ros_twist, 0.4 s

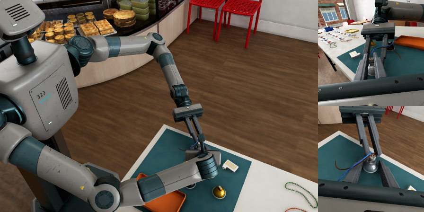R 656 182 17, -28 74 -62, 94 35 0, 49. L 650 190 61, 63 -75 -23, -76 -65 2, 16. Camera 812 -551 933, -31 67 -67, 92 40 -2

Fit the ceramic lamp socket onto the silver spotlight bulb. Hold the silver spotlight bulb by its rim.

right_twist: {linear: {x: 0.000, y: 0.000, z: 0.000}, angular: {x: 0.00, y: 0.00, z: 0.00}}
right_gripper: {position: 0.043}
left_twist: {linear: {x: -0.001, y: 0.000, z: -0.014}, angular: {x: 0.00, y: 0.00, z: 0.00}}
left_gripper: {position: 0.000}
